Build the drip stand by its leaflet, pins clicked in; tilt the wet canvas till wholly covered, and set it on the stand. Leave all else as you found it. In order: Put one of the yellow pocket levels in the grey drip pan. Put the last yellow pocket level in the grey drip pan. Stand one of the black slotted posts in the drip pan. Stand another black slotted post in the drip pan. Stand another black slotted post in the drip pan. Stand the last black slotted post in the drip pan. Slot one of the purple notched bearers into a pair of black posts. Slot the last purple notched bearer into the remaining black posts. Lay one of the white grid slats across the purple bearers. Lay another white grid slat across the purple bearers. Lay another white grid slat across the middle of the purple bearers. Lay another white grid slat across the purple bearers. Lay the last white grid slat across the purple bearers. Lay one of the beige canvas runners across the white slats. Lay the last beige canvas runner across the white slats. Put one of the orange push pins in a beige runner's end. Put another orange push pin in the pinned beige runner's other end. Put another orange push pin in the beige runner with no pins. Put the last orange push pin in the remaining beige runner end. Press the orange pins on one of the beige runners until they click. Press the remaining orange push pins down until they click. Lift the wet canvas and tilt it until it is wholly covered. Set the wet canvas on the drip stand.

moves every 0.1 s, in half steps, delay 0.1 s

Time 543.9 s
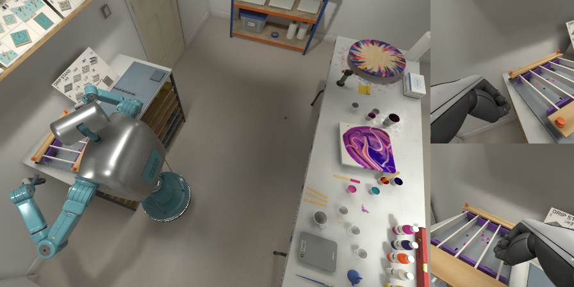C563 R276778445489591460403500526000t514544623i522550625m505549624e353787473 L247778337511591541597500474000t513455622i521451625m504451625e299770257

Le502552542
L500500500500500500500
hold
hold
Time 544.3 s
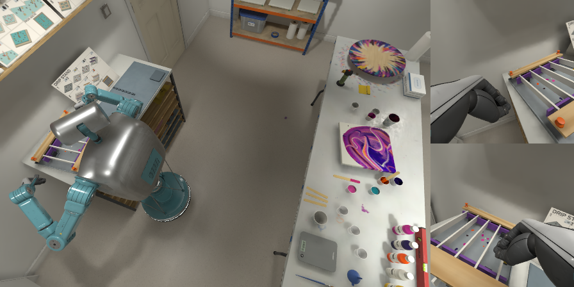C563 R276778445489591460403500526000t514544623i522550625m505549624e353787473 L247778337511591541597500474000t513455622i521451625m504451625e300777262

hold
Lt504488495i499509496m500504498
Lt503502501i500492502m501509490
Lt501523505i499474504m502513473
Lt499545503i497456501m502509458
Lt497546500i495455497m501501462
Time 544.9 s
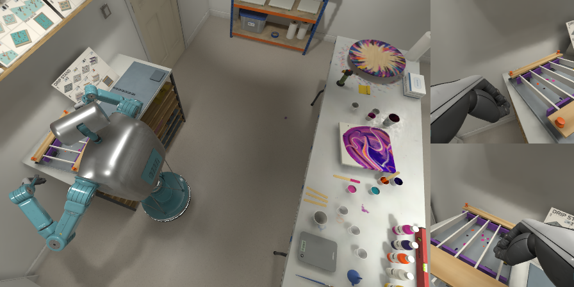C563 R276778445489591460403500526000t514544623i522550625m505549624e353787473 L247778337511591541597500474015t515475627i520426629m506463598e300777262

Lt501535497
Lt502519497i497485496
Lt502510498m500498497
Lm500498497
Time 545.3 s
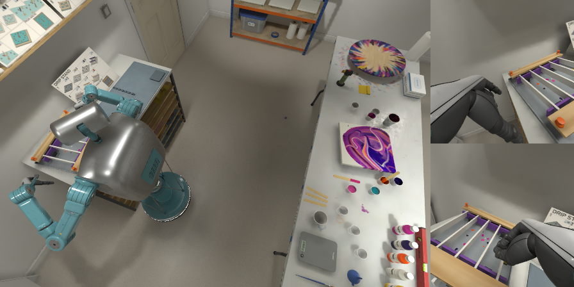C563 R276778445489591460403500526000t514544623i522550625m505549624e353787473 L247778337511591541597500474067t515509624i516396624m506458577e300777262

Rt503514494i498491496m500496498
Rt502500500i499506501m500491491
Rt500477505i498529504m501487474 Lt500501500
Rt500453502i497546500m500491459
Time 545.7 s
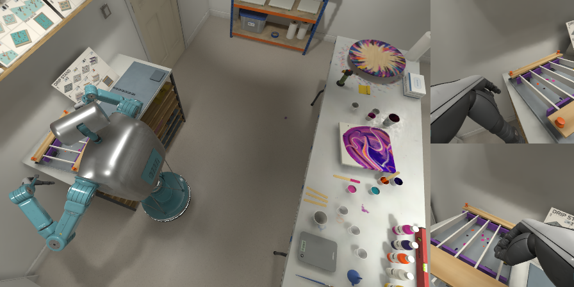C563 R276778445489591460403500526000t517539625i521558627m505543616e353787473 L247778337511591541597500474071t515512623i515395624m506457574e300777262

Ri498543498m501500459
Rt501470497i495528495m501505479
Rt500481496i496514496m501503493
Rt500488497m500502497
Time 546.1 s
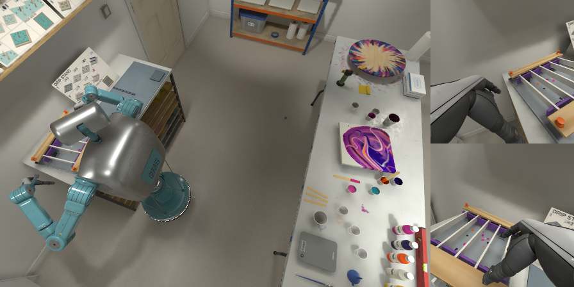C563 R276778445489591460403500526062t515495625i516603625m506541577e353787473 L247778337511591541597500474071t515512623i515395624m506457574e300777262

hold
B498498497
B491493486
B481486471
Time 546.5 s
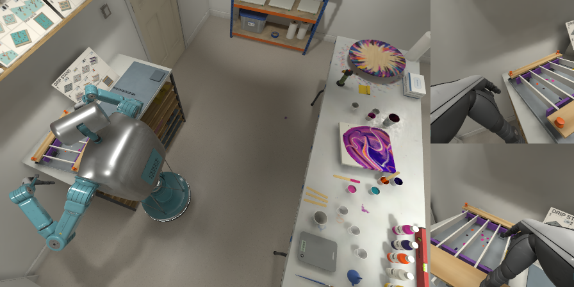C563 R279778447489591460404500528071t515488623i515606624m506543574e357787474 L248778339512591541596500473071t515512623i515395624m506457574e300777264

B471479456
B463473444
B457470435
B454468431
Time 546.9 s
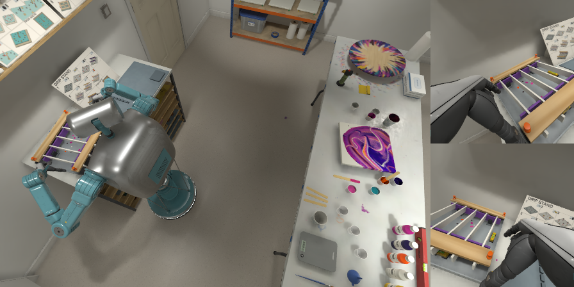C563 R311778467482591462410500543071t515488623i515606624m506543574e393787480 L264778366518591538591500458071t515512623i515395624m506457574e302777282

B453467429
B455468431
B459471437
B465476447
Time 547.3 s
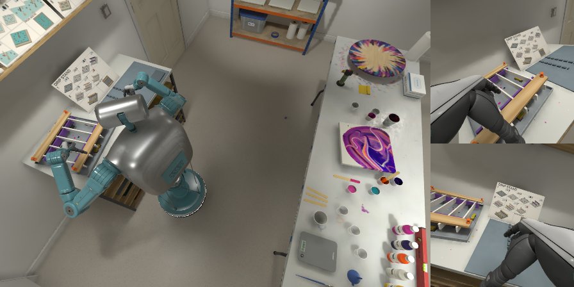C563 R363778485474591467422500562071t515488623i515606624m506543574e440787480 L293778397526591533579500438071t515512623i515395624m506457574e310777305

B473481459
B483488474
B493494488
B499496492
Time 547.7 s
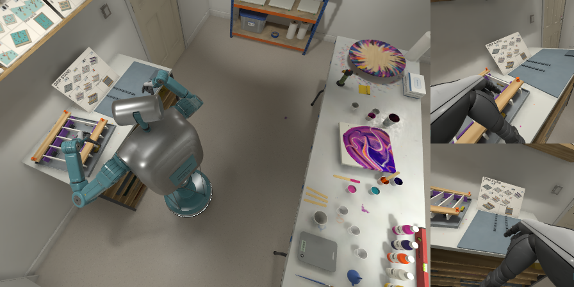C563 R379778488471591469426500567072t515488623i515606624m506543574e459787477 L303778405528591531574500433071t515512623i515395624m506457574e315777314

B501492485
B499485472
B497477460
B496471449
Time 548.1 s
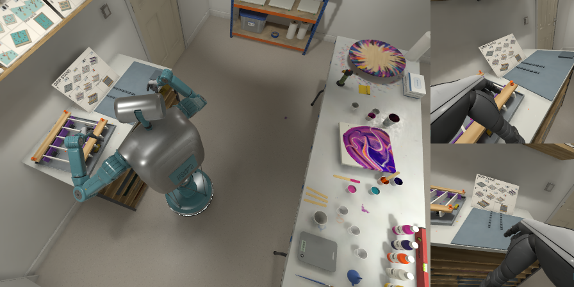C563 R391778494470591472431500573072t515488623i515606624m506543574e472787478 L310778418531591529569500427071t515512623i515395624m506457574e315777326

B496466440
B495462433
B494459428
B493458425
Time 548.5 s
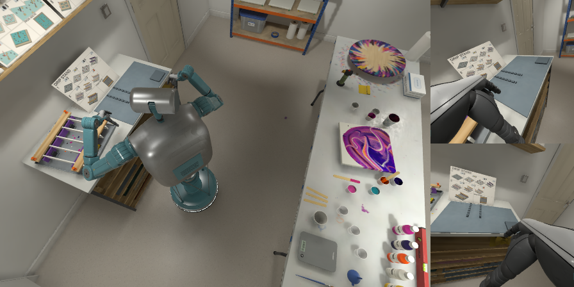C563 R429778508465591478447500585072t515488623i515606624m506543574e504787476 L334778449536591522553500415071t515512623i515395624m506457574e321777358

B493458424
B494459425
B494461428
B495463434
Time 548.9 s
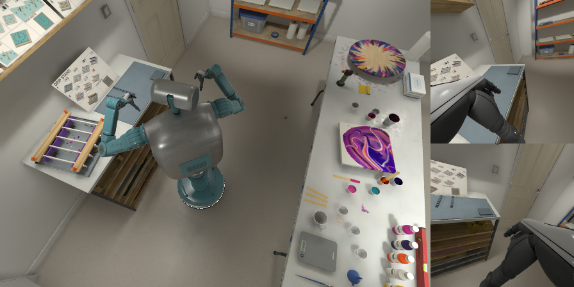C563 R475778514460591487468500595072t515488623i515606624m506543574e541787465 L369778478540591513532500405071t515512623i515395624m506457574e335777393

B496467441
B496472450
B497478460
B498484471
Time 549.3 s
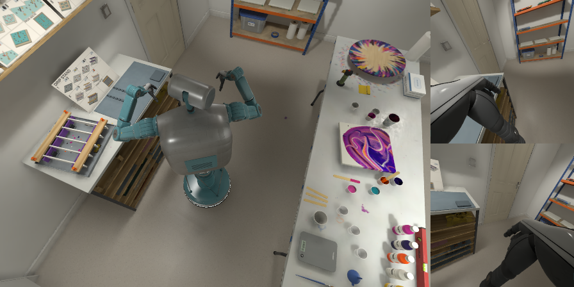C563 R509778511459591494484500599072t515488623i515606624m506543574e564787453 L398778494541591507516500401071t515512623i515395624m506457574e350777414

B499491483
B500497493
B503497492
B507493481
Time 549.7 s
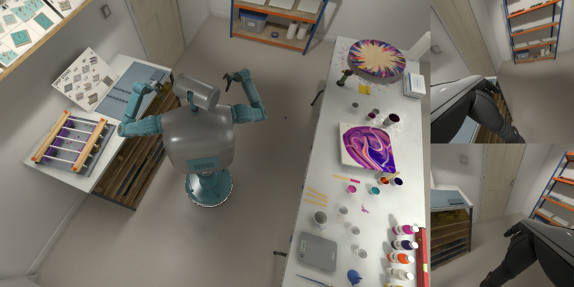C563 R513778511459591495487500599072t515488623i515606624m506543574e569787450 L402778496542591506514500401071t515512623i515395624m506457574e353777419

B510487468
B513482457
B516478448
B519475440
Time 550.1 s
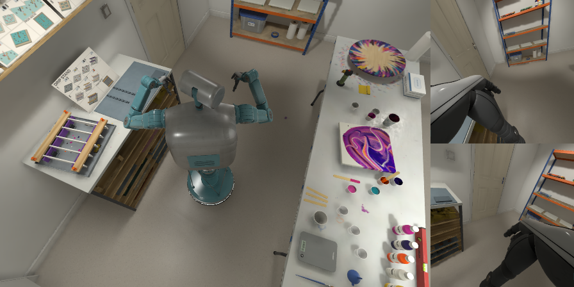C563 R537778511459591501502500600072t515488623i515606624m506543574e581787444 L426778512542591500499500400071t515512623i515395624m506457574e364777440

B521472433
B522470428
B522468425
B522467423
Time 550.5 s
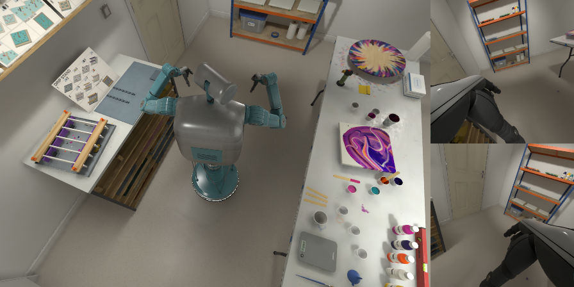C563 R570778506459591509521500598072t515488623i515606624m506543574e602787430 L460778529541591491480500402071t515512623i515395624m506457574e388777472

B523468423
B522469425
B521470428
B520472434
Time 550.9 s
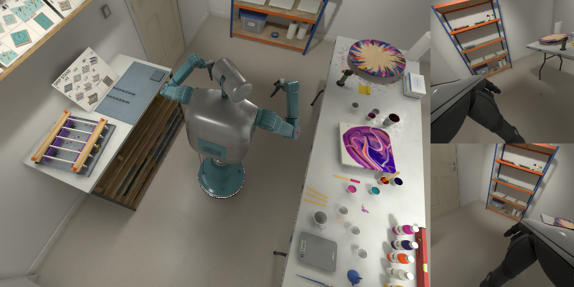C563 R605778492462591518542500591072t515488623i515606624m506543574e620787411 L504778539538591482458500409071t515512623i515395624m506457574e421777500

B518476441
B515480450
B512484459
B509488470
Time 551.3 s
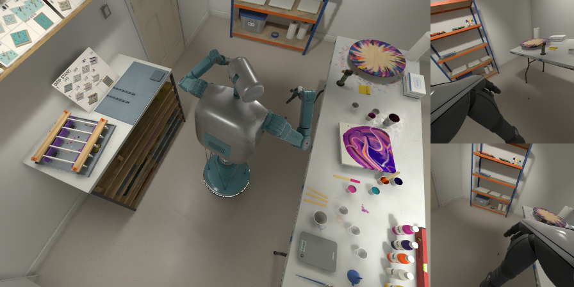C563 R628778477466591524556500583072t515488623i515606624m506543574e629787395 L535778540535591476444500417071t515512623i515395624m506457574e447777515

B506492481
B503497491
B504499492
B509498484
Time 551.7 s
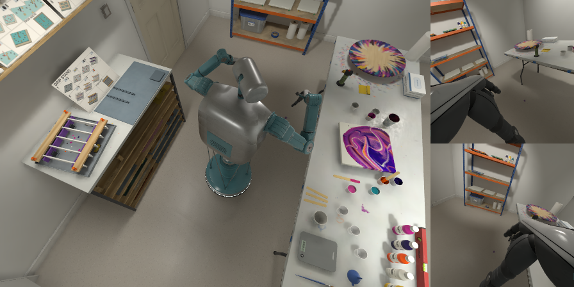C563 R633778473467591525560500580072t515488623i515606624m506543574e631787391 L543778540534591475441500419071t515512623i515395624m506457574e454777518

B517496471
B523494458
B529493448
B533492440
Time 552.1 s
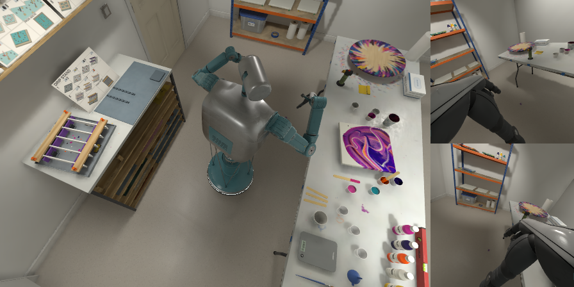C563 R646778466470591529569500573072t515488623i515606624m506543574e634787384 L565778542531591471432500427071t515512623i515395624m506457574e474777532

B536490433
B539489427
B541489424
B541489424
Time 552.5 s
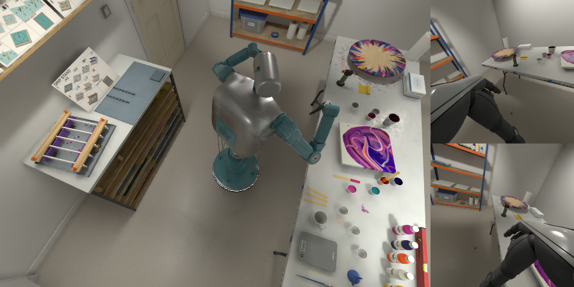C563 R668778448477591535583500556072t515488623i515606624m506543574e639787371 L605778541524591465418500443071t515512623i515395624m506457574e514777550

B540488425
B538489429
B535490434
B531492442
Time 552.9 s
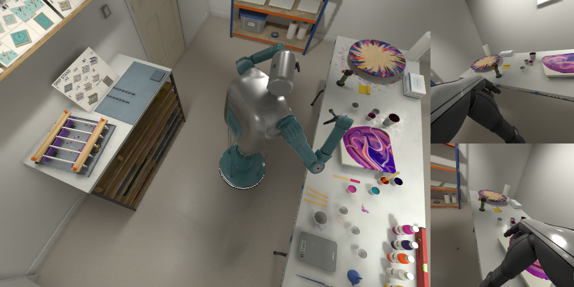C563 R685778426485591539593500537072t515488623i515606624m506543574e640787357 L644778530515591461407500463071t515512623i515395624m506457574e557777559

B526493451
B521495461
B515497472
B508498485
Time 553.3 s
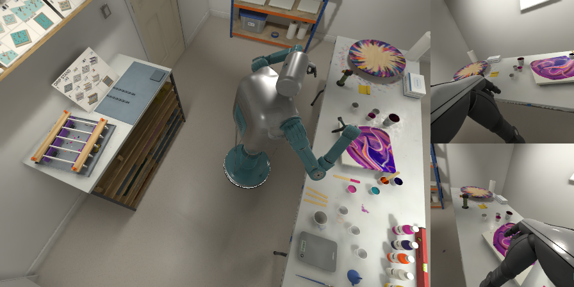C563 R693778412490591540597500525072t515488623i515606624m506543574e639787349 L665778520510591459403500474071t515512623i515395624m506457574e582777559

B505500492
B510502487
B522503473
B535504457
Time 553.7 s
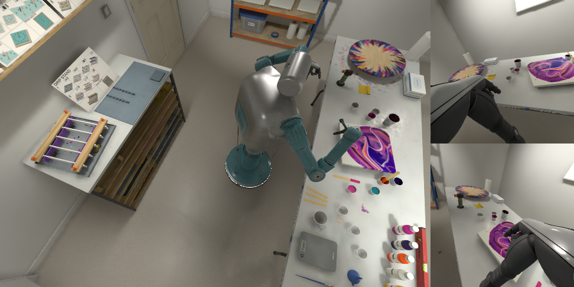C563 R695777408492591541598499520072t515488623i515606624m506543574e640787348 L672777517509591459402500479071t515512623i515395624m506457574e592777560

B545505445
B552505436
B557505431
B558505429
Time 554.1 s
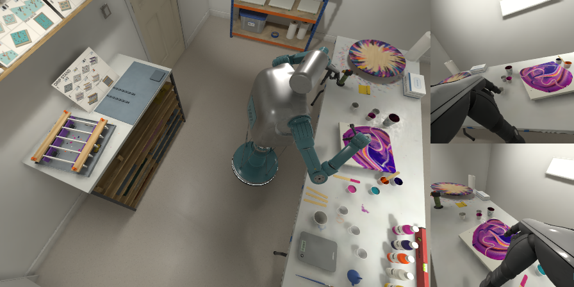C563 R709778392500591542600499502072t515488623i515606624m506543574e643787343 L707778504501591458400500498071t515512623i515395624m506457574e636777561

B555505431
B550505437
L496498499 B543505446
B533504458
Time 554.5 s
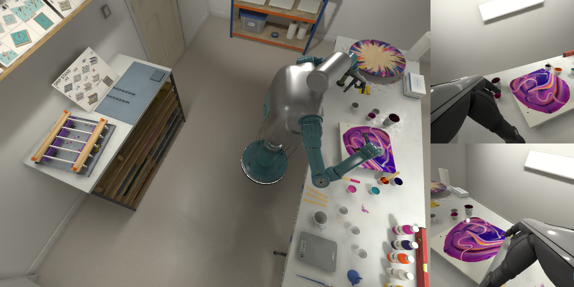C563 R719778373507591541598500483072t515488623i515606624m506543574e645787338 L739778483493591459401500517071t515512623i515395624m506457574e680777553

B521502473
B509501489
hold
hold
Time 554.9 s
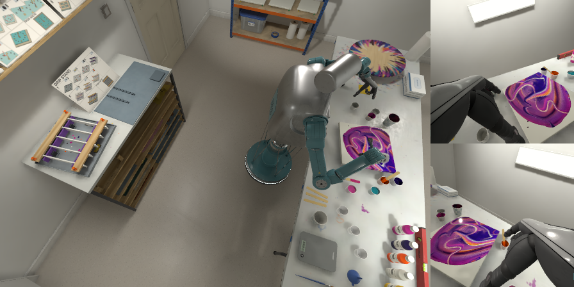C563 R721778368509591541598500478072t515488623i515606624m506543574e645787337 L746778477491591459402500522071t515512623i515395624m506457574e691777550

hold
hold
hold
hold
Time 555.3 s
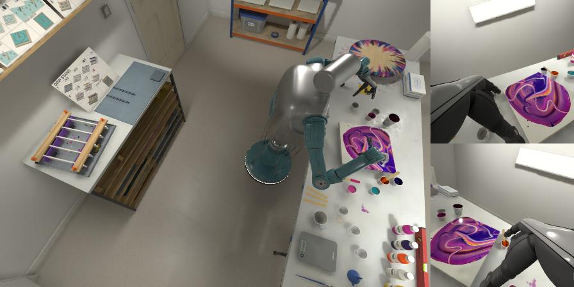C563 R721778368509591540598500478072t515488623i515606624m506543574e645787337 L745778477491591459402500522071t515512623i515395624m506457574e690777550

hold
R502510500e493500487 L502510500e501502508
R502528500e489506472 L502528500e503508516
R500542500e487514462 L500542500e504518522
R500542500e489514463 L500540500e506522519
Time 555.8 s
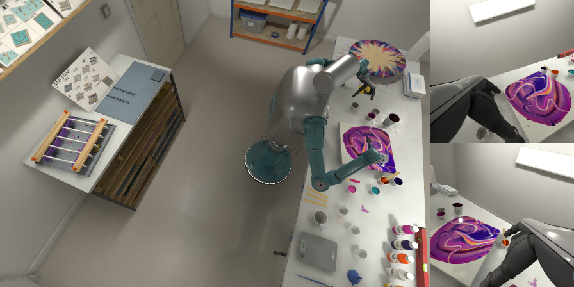C563 R721783368509591540598500478072t515488623i515606624m506543574e643788332 L746783477491591459402500522071t515512623i515395624m506457574e690779553

R500528500e489504465 L500528500e505512517
Re489488472 Le503496514
R498500500
hold
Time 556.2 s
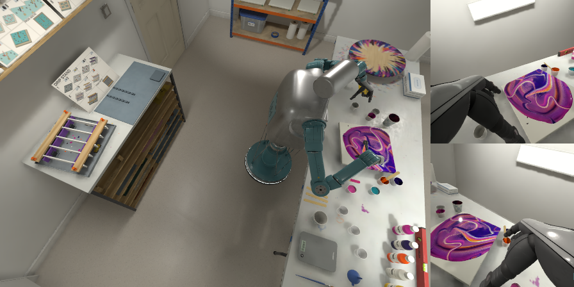C563 R721786368510591540598500478072t515488623i515606624m506543574e641787327 L746786477491591459402500522071t515512623i515395624m506457574e691780556

hold
L500502500
hold
hold
hold
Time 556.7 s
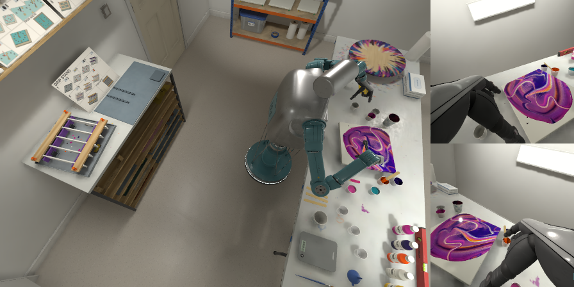C563 R721787368509591540598500478072t515488623i515606624m506543574e641788327 L746786477491591459402500522071t515512623i515395624m506457574e691780556

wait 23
R506508499 L506508499
R516520499 L515520495
R528534499 L525534493
R538546497 L535546491
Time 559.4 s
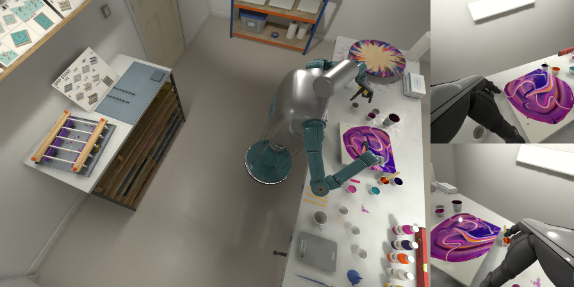C563 R724790368509591541598500478072t515488623i515606624m506543574e642789328 L748790476491591459402500522071t515512623i515395624m506457574e691781554

R550558497 L546560487
R560570497 L556570483
R566578496 L564578482
R570582495 L566582483
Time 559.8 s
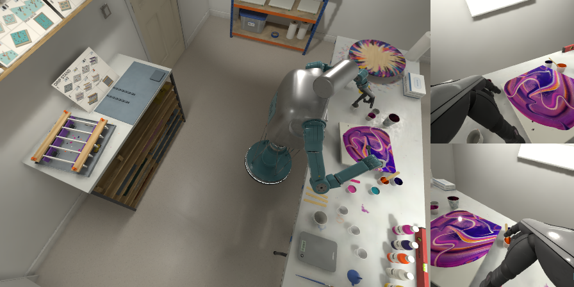C563 R736804367509591541598500478072t515488623i515606624m506543574e645793333 L759804473490591459402500522071t515512623i515395624m506457574e693787548

R570584495502500500500 L566586483
R571584497 L564586482
R561586499500500498500 L555584481500498498500
R547584503 L541582482
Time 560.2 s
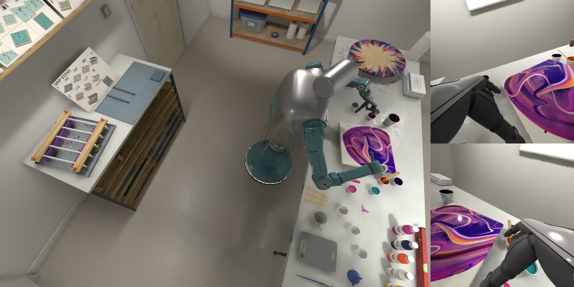C563 R750822366508591542598501479072t515488623i515606624m506543574e652797340 L772822470490591459402499522071t515512623i515395624m506457574e696793538

R528576509500500498500 L523576483
R514564512 L507566484
R506548509 L500548490
R501534508 L499532492
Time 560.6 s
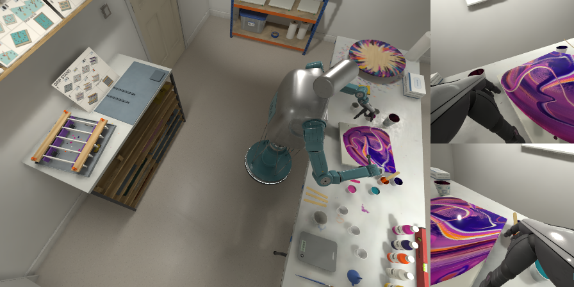C563 R754835368509591542598500479072t515488623i515606624m506543574e654800346 L775835466491591459402500522071t515512623i515395624m506457574e696796533

R501518504 L499516496
hold
L500500500
hold
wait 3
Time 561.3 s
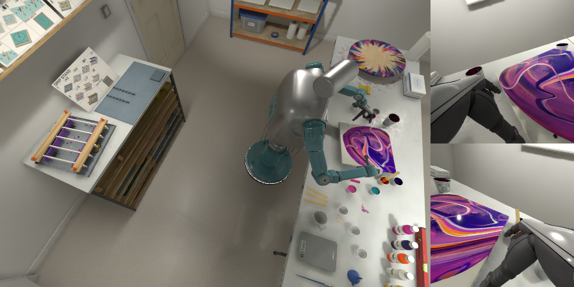C563 R754837369509591541598500479072t515488623i515606624m506543574e654800346 L775837466491591459402500521071t515512623i515395624m506457574e695797532

hold
R498498500
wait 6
R500502500 L500502500
R500508502 L500508498
R501516504 L499516496
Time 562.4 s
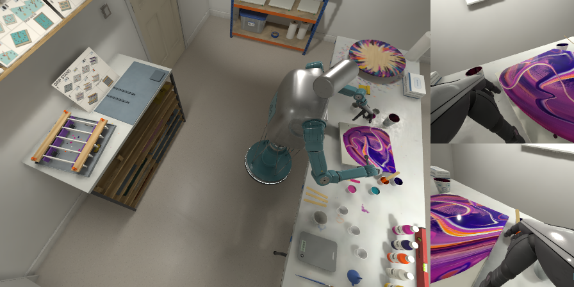C563 R754837369509591541598500479072t515488623i515606624m506543574e654801346 L775838466491591459402500521071t515512623i515395624m506457574e695797532

R501528506 L499526494
R501536508 L499536494500502500500
R500542508 L499542494
R499542506 L499540494
